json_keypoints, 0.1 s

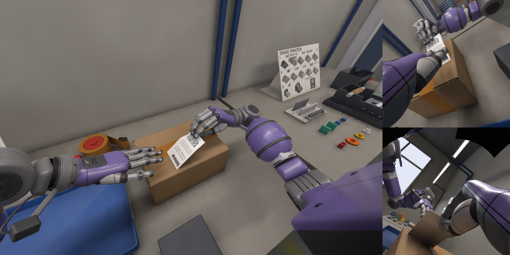R 438 -214 189, 2 91 -42, 1 42 91, 0, tips 15 41 124, 20 52 125, 4 53 125, -12 49 121. L 408 2 139, 3 -20 -98, -17 96 -21, 30, tips 55 -104 74, 26 -143 97, 4 -154 102, -18 -145 97. Base. Head -29 41. Camera 160 -41 503, 66 -36 -65, -48 -88 0
{"right": {"points": [434.7, -323.4, 239.5, 437.6, -218.6, 180.3, 437.7, -210.3, 198.4], "thumb": [15.1, 40.9, 123.5], "index": [20.4, 51.7, 124.8], "middle": [4.5, 52.7, 125.0], "ring": [-11.8, 48.7, 121.0]}, "left": {"points": [404.1, 26.5, 256.0, 403.8, 25.8, 133.5, 412.5, -22.0, 143.8], "thumb": [55.4, -103.7, 74.4], "index": [26.5, -143.0, 97.1], "middle": [3.9, -153.7, 102.0], "ring": [-17.9, -144.9, 97.4]}, "base": [0.0, 0.0, 0.000], "head": [-0.503, 0.714]}

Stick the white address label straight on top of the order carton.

{"right": {"points": [434.3, -330.9, 221.6, 437.1, -226.3, 162.2, 437.3, -217.9, 180.3], "thumb": [15.3, 50.9, 119.2], "index": [20.0, 43.8, 121.6], "middle": [4.1, 49.7, 123.4], "ring": [-11.7, 48.6, 121.0]}, "left": {"points": [404.3, 2.2, 240.8, 404.3, 1.5, 118.2, 413.0, -46.5, 128.7], "middle": [3.9, -153.8, 101.8], "ring": [-17.8, -145.1, 96.7]}, "head": [-0.506, 0.714]}
